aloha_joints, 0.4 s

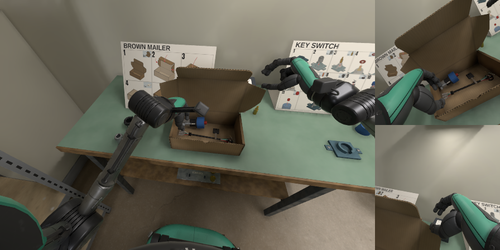R joints 24 57 -19 119 41 -26 52, 568 -172 1051, 50 59 -63, 81 -5 59, 27, tips 15 25 124, 23 68 125, 6 68 125, -10 40 64, -21 39 58. L joints 18 15 -26 132 3 -93 36, 453 81 933, 12 -15 -98, -99 -2 -12, 28, tips 15 -25 124, 25 -68 125, 7 -68 125, -10 -40 65, -21 -39 57. Torso joints 260. Base. Head 9 43. Camera 127 11 1309, 64 11 -76, 15 -99 -2
[0.316, 0.269, -0.454, 2.299, 0.057, -1.630, 0.632, 0.29, 0.015, -0.025, 0.124, 0.025, -0.068, 0.125, 0.007, -0.068, 0.125, -0.010, -0.040, 0.065, -0.021, -0.039, 0.057, 0.419, 0.997, -0.340, 2.083, 0.710, -0.457, 0.912, 0.29, 0.015, 0.025, 0.124, 0.023, 0.068, 0.125, 0.006, 0.068, 0.125, -0.010, 0.040, 0.064, -0.021, 0.039, 0.058, 0.260, 0.000, 0.000, 0.000, 0.149, 0.759]

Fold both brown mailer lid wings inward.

[0.268, 0.285, 0.127, 2.122, 0.745, -1.457, 0.464, 0.29, 0.015, -0.025, 0.124, 0.024, -0.068, 0.125, 0.007, -0.068, 0.125, -0.010, -0.040, 0.066, -0.021, -0.039, 0.059, 0.581, 1.140, -0.467, 1.834, 1.572, -0.558, 0.590, 0.29, 0.015, 0.025, 0.124, 0.023, 0.069, 0.125, 0.006, 0.068, 0.125, -0.010, 0.040, 0.066, -0.021, 0.039, 0.060, 0.260, 0.000, 0.000, 0.000, 0.147, 0.759]
